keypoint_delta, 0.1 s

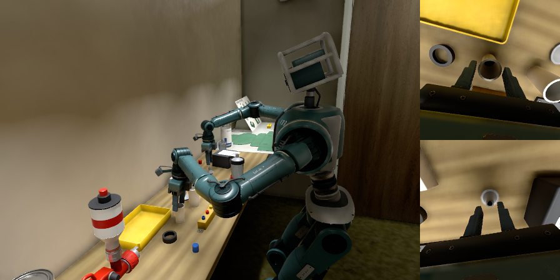R -29 532 1411, 0 100 0, 32 0 95, 29. L -150 529 934, -14 99 5, 31 0 95, 51. Base. Camera 606, -1 28 96, 100 5 0

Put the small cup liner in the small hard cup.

R500500500 L500500500499500496501500504 B500500500
